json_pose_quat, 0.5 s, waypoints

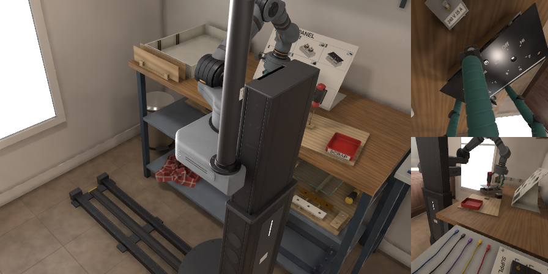R 227 -431 915, 11 14 -98, -81 58 -1, 126. Base. Camera -543 791 1745, 54 -59 -60, -72 -70 5
{"arm": {"position": [0.227, -0.431, 0.915], "rotation": [0.082, -0.456, 0.885, 0.037], "gripper": 0.126}, "base": [0.000, 0.000, 0.000]}

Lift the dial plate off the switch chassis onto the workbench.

{"arm": {"position": [0.279, -0.419, 0.950], "rotation": [0.078, -0.480, 0.873, 0.038], "gripper": 0.118}}
